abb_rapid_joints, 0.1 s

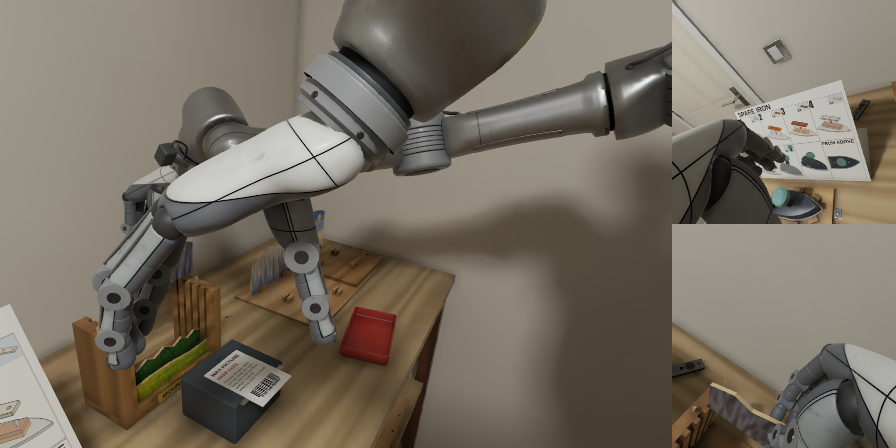R joints 53 45 -45 69 38 -70 68, 822 -395 249, 2 13 -99, 83 -56 -6, 0, tips 17 43 134, 24 60 132, 6 59 131, -11 66 131. L joints 108 35 -102 86 -105 59 -98, 674 -17 370, 0 0 -100, -100 0 0, 104, tips 9 10 133, 25 -112 135, 6 -113 135, -11 -113 131. Torso joints 896. Base. Camera 662 222 534, -20 -92 -35, -98 18 9
T_ROB_R: MoveAbsJ [52.8,44.7,-44.8,69.4,37.9,-70.3,67.7], vmax, fine, tool0;
T_ROB_R: g_MoveTo 0.0;
T_ROB_R: Set_thumb [17.4,43.4,133.9];
T_ROB_R: Set_index [24.1,59.9,132.4];
T_ROB_R: Set_middle [5.9,58.6,130.6];
T_ROB_R: Set_ring [-11.2,66.0,131.1];
T_ROB_L: MoveAbsJ [107.6,34.6,-101.5,85.9,-105.2,58.7,-97.5], vmax, fine, tool0;
T_ROB_L: g_MoveTo 103.7;
T_ROB_L: Set_thumb [8.8,9.9,133.1];
T_ROB_L: Set_index [24.9,-112.5,134.8];
T_ROB_L: Set_middle [6.5,-112.5,135.3];
T_ROB_L: Set_ring [-11.4,-113.2,131.3];
Set_torso [895.7];
Set_base [0.0,0.0,0.0];

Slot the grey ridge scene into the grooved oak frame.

T_ROB_R: MoveAbsJ [53.0,44.6,-43.9,67.6,41.3,-69.0,65.0], vmax, fine, tool0;
T_ROB_R: Set_thumb [18.4,51.4,131.3];
T_ROB_R: Set_index [23.6,55.9,130.8];
T_ROB_R: Set_middle [6.5,55.1,128.6];
T_ROB_R: Set_ring [-11.2,66.6,131.1];
